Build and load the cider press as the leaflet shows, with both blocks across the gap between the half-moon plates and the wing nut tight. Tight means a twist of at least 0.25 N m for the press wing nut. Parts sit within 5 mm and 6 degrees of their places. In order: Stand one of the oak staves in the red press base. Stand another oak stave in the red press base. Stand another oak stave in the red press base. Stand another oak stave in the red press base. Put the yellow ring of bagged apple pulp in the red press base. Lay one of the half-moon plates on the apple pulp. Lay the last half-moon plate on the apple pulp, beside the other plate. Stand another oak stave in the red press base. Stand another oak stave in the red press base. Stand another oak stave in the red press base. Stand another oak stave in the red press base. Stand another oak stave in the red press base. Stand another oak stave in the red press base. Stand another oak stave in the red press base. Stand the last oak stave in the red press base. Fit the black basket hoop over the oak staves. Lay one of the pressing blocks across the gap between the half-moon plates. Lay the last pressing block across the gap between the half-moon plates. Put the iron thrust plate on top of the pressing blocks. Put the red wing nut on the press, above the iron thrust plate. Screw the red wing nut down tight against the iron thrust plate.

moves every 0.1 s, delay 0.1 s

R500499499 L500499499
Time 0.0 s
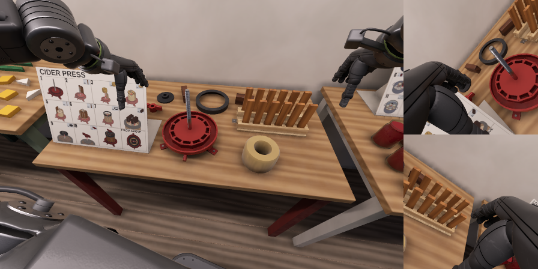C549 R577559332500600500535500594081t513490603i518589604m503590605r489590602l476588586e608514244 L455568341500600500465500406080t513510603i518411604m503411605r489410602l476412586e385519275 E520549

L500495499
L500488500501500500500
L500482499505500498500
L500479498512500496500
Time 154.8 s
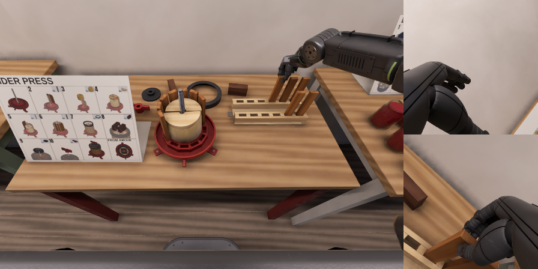C554 R576604390500600500499500600008t513528604i520548605m506547606r492533552l483533547e596541296 L397541330527579555466562429080t513510603i518411604m503410605r489410602l476412586e370546220 E500554

R488476483500501500500r500500498l500500498
R477483470500503500500e511478486
R463488455500506500500e512475484
R451489444500508501500r500501498l500501499e513480483
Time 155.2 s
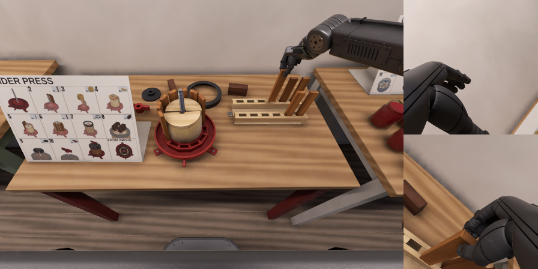C554 R570596382501600501502499600008t513528604i520548605m506547606r492533549l482533545e600535291 L397541330527579555466562429080t513510603i518411604m503410605r489410602l476412586e370546220 E500554

R442489437499510501500e509487488
R436489436499511501500e500488496
R433490437499511500500e488485505
R430490439500511500500e475478513
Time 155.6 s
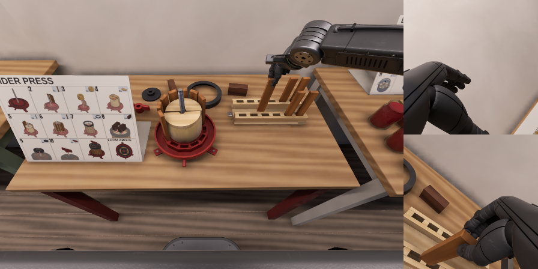C554 R553593365500600501512499599008t513528604i520548605m506547606r492534548l482534544e601530289 L397541330527579555466562429080t513510603i518411604m503410605r489410602l476412586e370546221 E500554

R428491441499511500500t500513496r500501499l500501499e462472519
R426492443499511500500e444460521
R424492445499511500500e425448518
R423493448499512500500e410444512
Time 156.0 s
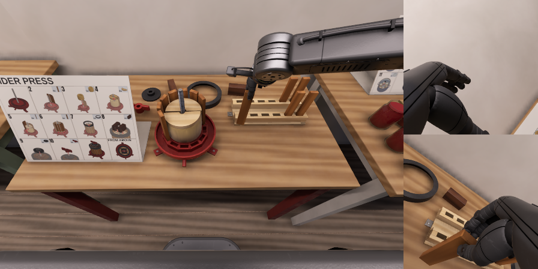C554 R529590346500600501525499597008t513528604i520548605m506548606r492535547l482535543e586518295 L397541330527579555466562429080t513510603i518411604m503410605r489410602l476412586e370546221 E500554

R421494452499512500500r499501500e400449504
R420495456499512500500e399464500
R418497460499512500500e402481498
R417499466500511500500e415507505
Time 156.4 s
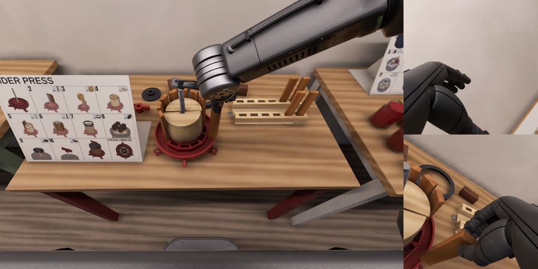C554 R499588330500600500539499592008t512528604i520548605m506548606r491536547l482535543e554504296 L397541330527579555466562429080t513510603i518411604m503410605r489410602l476412586e370546221 E500554

R422502476500510501500
R433505487500508501500e436523503
R452509500e453520501
R472511510500503501500
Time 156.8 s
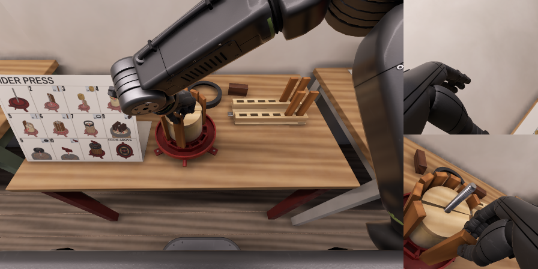C554 R478589325501600500548499588008t512528604i520548605m506548606r491536547l482535543e532510297 L397541330527579555466562429080t513510603i518411604m503410605r489410602l476412586e370546221 E500554

R491512517
R503511519e501516510
R507507513
hold
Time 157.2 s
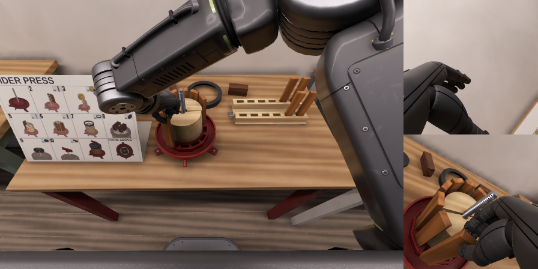C554 R474593330500600500550500587008t512528604i520548605m506548606r491536547l482535543e530515300 L398542330527579555466562429080t513510603i518411604m503410605r489410602l476412586e370546221 E500554

hold
R501500499
hold
hold
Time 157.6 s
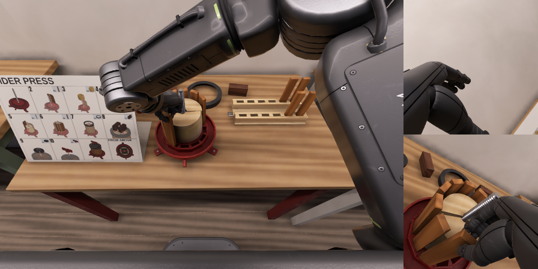C554 R474594331500600500549500587008t512528604i520548605m506548606r491536547l482535543e530516300 L397542330527579555466562429080t513510603i518411604m503410605r489410602l476412586e370546221 E500554

hold
hold
R503500500
R504500501500499500500
R505501502500498500500e505504503
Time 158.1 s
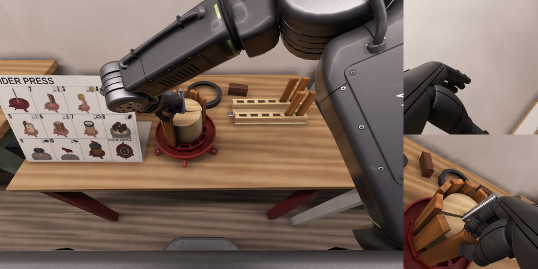C554 R475594331500600500549500587008t512528604i520548605m506548606r491536547l482535543e531516300 L397542330527579555466562429080t513510603i518411604m503410605r489410602l476412586e370546221 E500554

R505501502e505505504
R504502501
R503503500
R502505499
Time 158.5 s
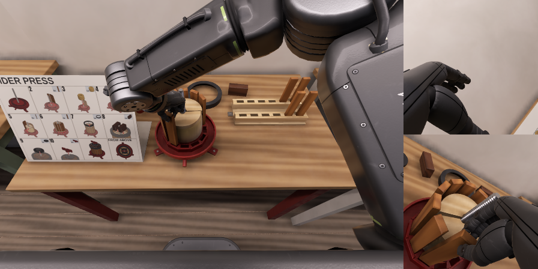C554 R476595332500600500548500588008t512528604i520548605m506548606r491536547l482535543e532517301 L397542330527579555466562429080t513510603i518411604m503410605r489410602l476412586e370546221 E500554

R501506499
R500506499500499499500
R500506499
R500506499500500499500
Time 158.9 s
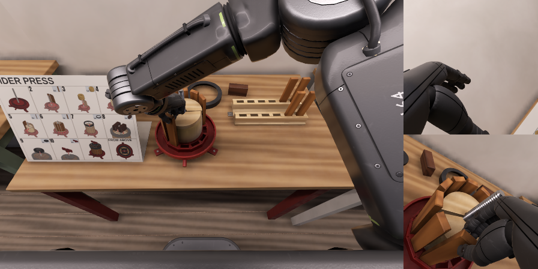C554 R476597332501600500547500588008t512528604i520548605m506548606r491536547l482535543e531518302 L397542330527579555466562429080t513510603i518411604m503410605r489410602l476412586e370546221 E500554

R499506499501500499500
R499506499
R499507498501500499500t500508498i499496499m499496499
R500507498500500499500t500502500i500499500m500499500
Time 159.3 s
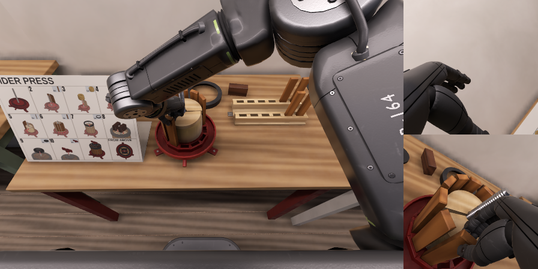C554 R475599332502600501547498588008t512528605i520548605m506548606r491536547l482535543e530520302 L397542330527579555466562429080t513510603i518411604m503410605r489410602l476412586e370546221 E500554

R501506499t500499500i500501500m500501500
Rt500499500i500502500
Rt500499499m500502499
Rt500498500i500503500m500503500
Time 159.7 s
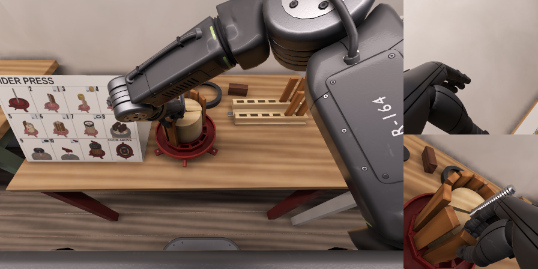C554 R475601332503600500547498588012t512525604i520550606m506550606r491536547l482535543e529521302 L397542330527579555466562429080t513510603i518411604m503410605r489410602l476412586e370546221 E500554

Rt500494500i500507500m500509500r500500501l500500501
Rt500493500i500509500m500510500r500497503l501498503
Rt500495500r500499505l500499503
Rr500499503l501498503
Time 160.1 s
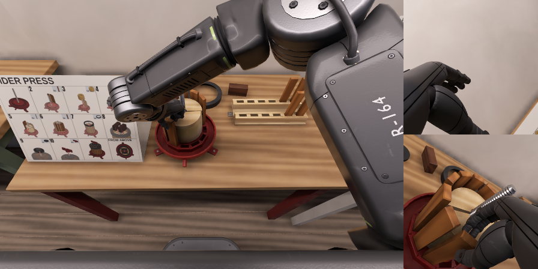C554 R475601332503600501547498588028t512519605i520559606m506560606r491534551l482534546e529521302 L397542330527579555466562429080t513510603i518411604m503410605r489410602l476412586e370546221 E500554

Rr500500502l500499504
Rm500500499r500500502
R501496499
R501487498r500500502l501500501
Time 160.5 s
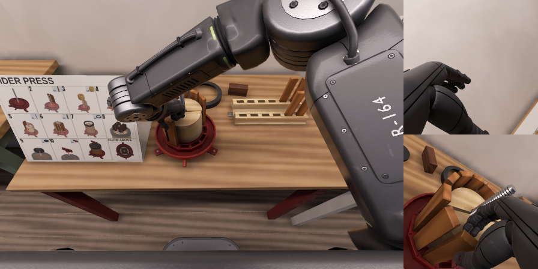C554 R475601332503600501547498588029t512518605i520560606m506560605r491534553l482533549e529521302 L397542330527579555466562429080t513510603i518411604m503410605r489410602l476412586e370546221 E500554

R504479497t501501500m500499501e504486494
R510478494r500500502e509482494
R523481491500499500500m500499500e521481496
R542484486500497500500
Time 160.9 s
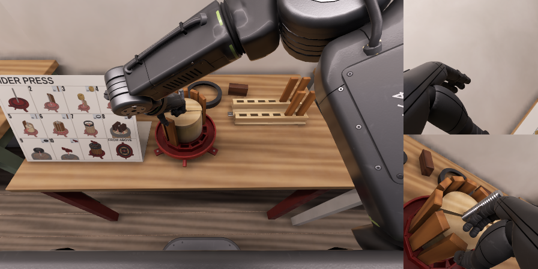C554 R478594331502600501547498588028t513519605i520560606m506559606r491534555l482533550e533515301 L397541330527579555466562429080t513510603i518411604m503410605r489410602l476412586e370546221 E500554

R560487484500494500500e551468490
R576488484500492500500e561461481
R586490487499491500500e572465477
R591492492499490500500e584477476
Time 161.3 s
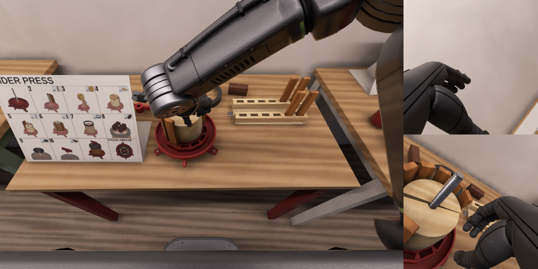C554 R499590326502600502540498592028t513519605i520560606m506559605r491534555l482533550e552504296 L397541330527579555466562429080t513510603i518411604m503410605r489410602l476412586e370546221 E500554

R593495499499489500500e592490473
R593498506499489500500e598505469
R591500513499489500500e606529467
R588503521499489500500e610553463
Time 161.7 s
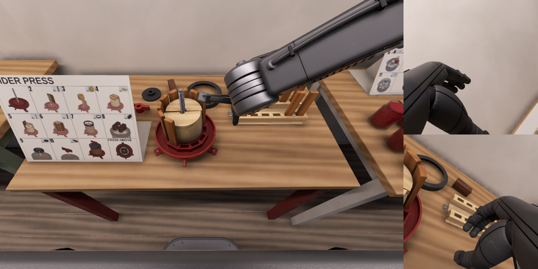C554 R529589328501600501528499596028t513519605i520560606m506559605r491534555l482533550e584504287 L397541330527579555466562429080t513510603i518411604m503410605r489410602l476412586e370546221 E500554

R587506529500489500500e600571459
R585509536500490500500e581577458
R582510543500490499500e560571461
R579512549500490499500e538561472
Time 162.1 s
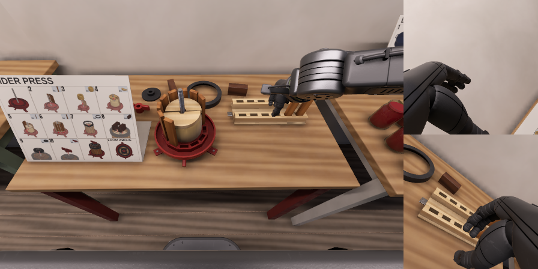C554 R556591339499600500515500599028t513519605i520560606m506559605r491534555l482533550e613527273 L397541330527579555466562429080t513510603i518411604m503410605r489410602l476412586e369546221 E500554

R575514555501490499500e519540486
R569516560501490500500
R560516560502491500500
R547515555502493500500
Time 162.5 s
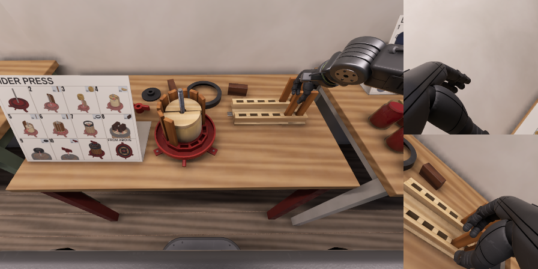C554 R579596358500600499504501600028t513519605i520560606m506559605r491534555l482533550e617538271 L397541330527579555466562429080t513510603i518411604m503410605r489410602l476412586e369546221 E500554

R533516545
R519520530502498500500
R509523516t500505500i500495500m500496500
R502524506i500494500m500495500
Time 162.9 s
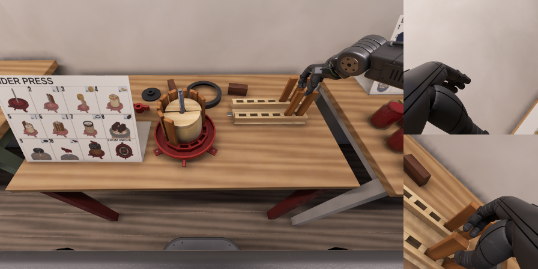C554 R588604369500600500500500600023t513522605i520557606m506557605r491534555l482533550e614541277 L397541330527579555466562429080t513510603i518411604m503410605r489410602l476412586e370546221 E500554

R500521502t500505500i500494500m500495500
R499513500t500505500i500494500m500495500
R499506500t500505500i500494500m500495500
Rt500505500i500494500m500495500
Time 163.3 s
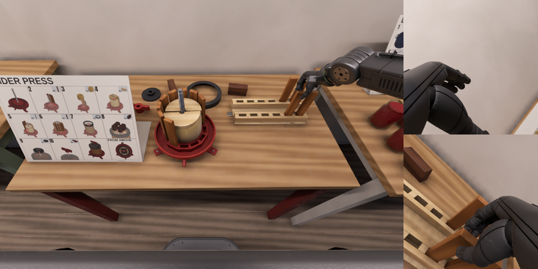C554 R588609370500600500500500600011t513527605i520550606m506551605r491534555l482533550e613543278 L397541330527579555466562429080t513510603i518411604m503410605r489410602l476412586e370546221 E500554

Rt500505500i500493500m500495500
Rt500502499i500497499m500499500
Rt500507498i499496498m499498499r500500499
Rt501513496i499495498m499497498r500500498l500500498
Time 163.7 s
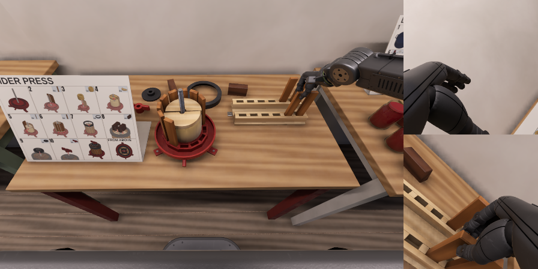C554 R588609370500600501500499600009t513527605i520548606m506549606r491534555l482533550e613543279 L397541330527579555466562429080t513510603i518411604m503410605r489410602l476412586e370546221 E500554

Rt502515495i498494497m499495497r500500497
Rt502513495l501500498
R500499499r500500498l501500498
R500491499t501512496i499492498r500500498e499493500
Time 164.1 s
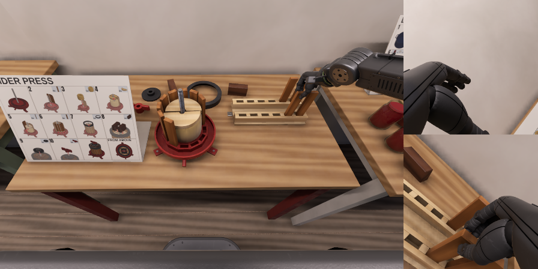C554 R588609370500600500500500600008t513529604i519549605m505549605r492534552l483533547e613543279 L397541330527579555466562429080t513510603i518411604m503410605r489410602l476412586e370546221 E500554

R500481499r500500498l500500498
R499471498
R498467497r500500498l500500498
R489469493
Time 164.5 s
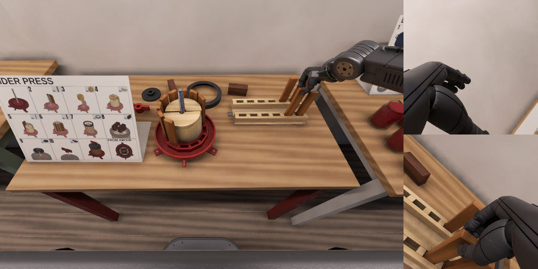C554 R588601370500600501500499600008t512528604i520548606m505549605r492533550l482533545e614540277 L397541330527579555466562429080t513510603i518411604m503410605r489410602l476412586e370546221 E500554

R477475488
R458482479t502513496r500501498l500501499
R442486471e496488502
R430489465e492486507
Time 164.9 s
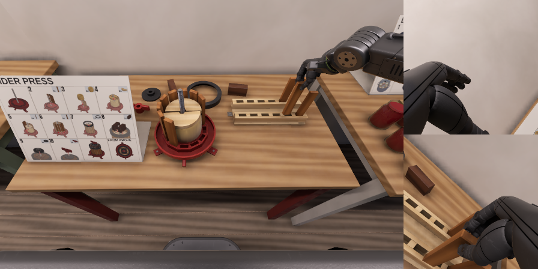C554 R576595365500600501500499600008t512528604i520548606m505549605r492534548l482534544e614537276 L397541330527579555466562429080t513510603i518411604m503410605r489410602l476412586e369546221 E500554

R423491462e487484513
R420493460e480483520
R419495460
R419496460
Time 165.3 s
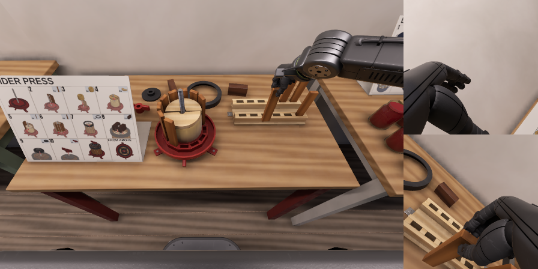C554 R547592351500600501500499600008t512528604i520548606m505549605r492534548l482534543e609531281 L397541330527579555466562429080t513510603i518411604m503410605r489410602l476412586e370546221 E500554

R418496460
R418497460e450483538
R418498461e439479538
R418499461e425465532
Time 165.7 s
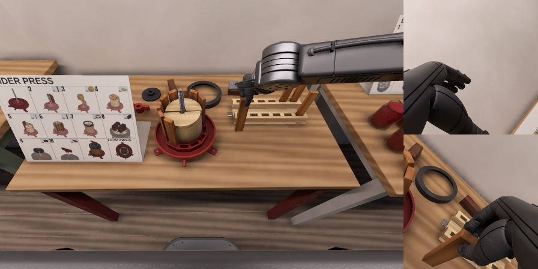C554 R524591340500600501500499600008t512528604i520548606m505549605r492534548l482534543e594526293 L397541330527579555466562429080t513510603i518411604m503410605r489410602l476412586e370546221 E500554

R418499462e414459525
R421500464e410460516
R425501468e415475511
R437503476e431490508
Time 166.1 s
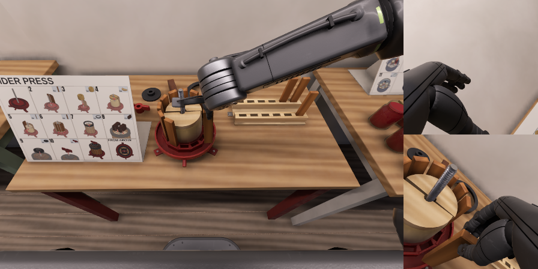C554 R497591329500600501500499600008t512528604i520548606m505549605r492534548l482534543e566514301 L397542330527579555466562429080t513510603i518411604m503410605r489410602l476412586e370546221 E500554

R451505485e448501506
R470506497
R485508507
R495506509t502512496i498492496r500501499l500501499
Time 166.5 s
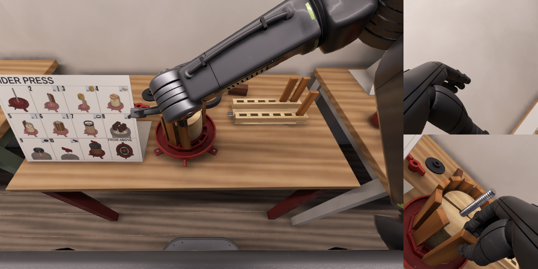C554 R484593326500600501500499600008t512528604i520548606m505549605r492534548l482534543e552514303 L397541330527579555466562429080t513510603i518411604m503410605r489410602l476412586e370546221 E500554

hold
R501501502500500500500
hold
hold
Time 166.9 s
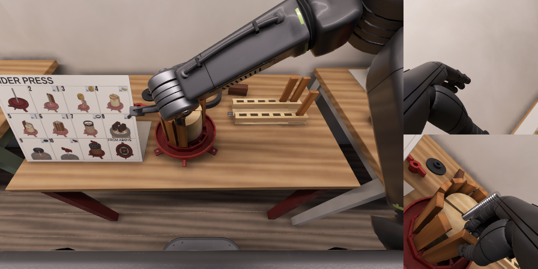C554 R483594328500600500500500600008t512528604i520548605m505549605r492535547l482535542e552515303 L397541330527579555466562429080t513510603i518411604m503410605r489410602l476412586e370546221 E500554

R501499499
R501499500
R502499501
R502500502500501500500
R503500502500502500500
R502501502
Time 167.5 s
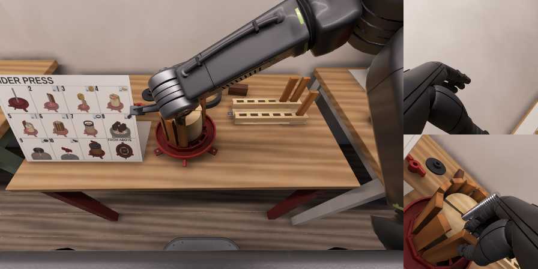C554 R484594329500600500501500600008t512528604i520548605m505549605r492535547l482535542e552516303 L397541330527579555466562429080t513510603i518411604m503410605r489410602l476412586e370546221 E500554

R502502501
R501503500
R501504499
R501505499
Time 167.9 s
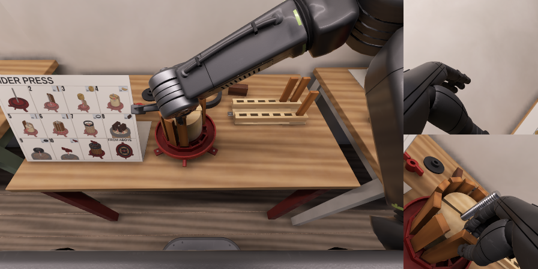C554 R484595329500600500502500600008t512528604i520548605m505549605r492535547l482535542e551516304 L397541330527579555466562429080t513510603i518411604m503410605r489410602l476412586e370546221 E500554

R501506499
R501507499
R500507499501501500500
R500506498
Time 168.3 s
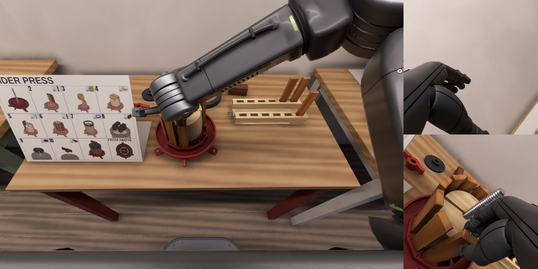C554 R484597329500600500502500600008t512528604i520548605m505549605r492535547l482535542e551518304 L397541330527579555466562429080t513510603i518411604m503410605r489410602l476412586e370546221 E500554

R500506498
R501506498t502507498i499495499m500497499r500501500
R501507499t500501500i500499500m500499500r500501500
R501506499t500499500i500501500m500501500r500499500
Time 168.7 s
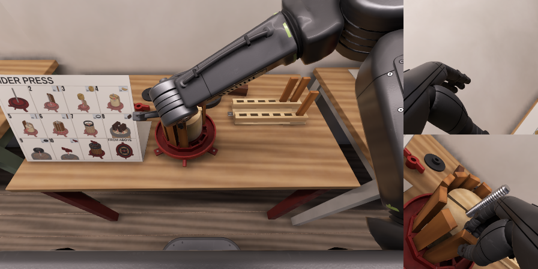C554 R484600329500600501503499600009t513528605i520549606m505549605r492536547l482535542e550519305 L397541330527579555466562429080t513510603i518411604m503410605r489410602l476412586e370546221 E500554

Rt500499500m500502500r500499500
Rt500499500i500502500m500502500
Rt500498500i500503500m500503500
Rt500493500i500508500m500507500r500500502l500500501
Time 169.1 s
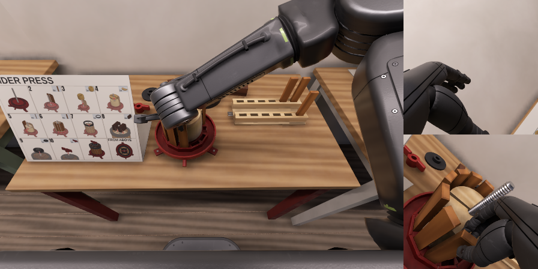C554 R484601329500600501503499600013t512526605i520551606m505552605r492535547l482535542e549520305 L397541330527579555466562429080t513510603i518411604m503410605r489410602l476412586e370546221 E500554

Ri500509500m500508500r500499505l500499504
Rr500499504l500499503
Rl501499505
Rr500500502
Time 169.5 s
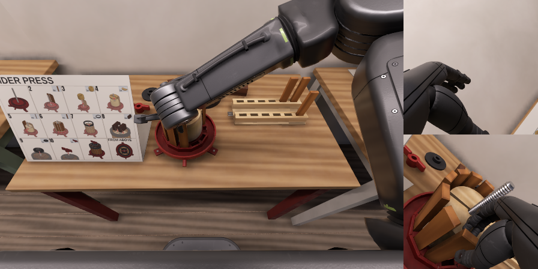C554 R484601329500600501503499600027t512520605i520559606m505559605r492534551l482533546e549520305 L397541330527579555466562429080t513510603i518411604m503410605r489410602l476412586e370546221 E500554

Rl500499503
Rr500500502
Rl500500501
R501494499r500500502
R501485499e501490496
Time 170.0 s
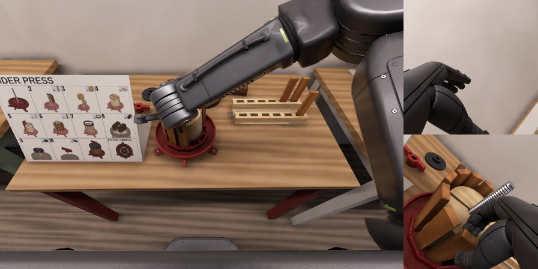C554 R484601329500600501503499600028t512519605i520560606m505560605r492534554l482533550e550520305 L397541330527579555466562429080t513510603i518411604m503410605r489410602l476412586e370546221 E500554

R504478501i500499500
R509477503
R520481510
R534486519
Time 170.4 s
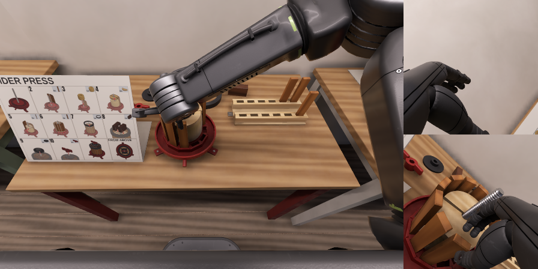C554 R485595330500600501503499600028t512519605i520559606m505560605r492534555l482533550e553516303 L397542330527579555466562429080t513510603i518411604m503410605r489410602l476412586e370546221 E500554

R550491529e547498493
R564495536500499500500e556501490
R572499540e560505487
R576501542e559509485
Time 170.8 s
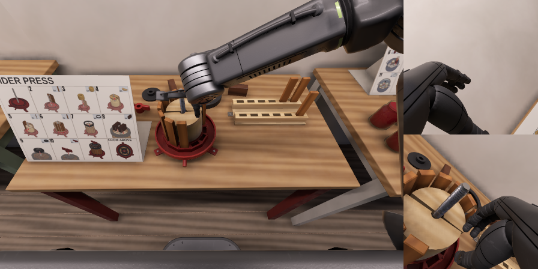C554 R504592342500600501502499600028t512519605i520559606m505560605r492534555l482533550e571516300 L397541330527579555466562429080t513510603i518411604m503410605r489410602l476412586e370546221 E500554

R576502543e557516484
R576503544500499499500e556525484
R577505543
R577505543e545531484
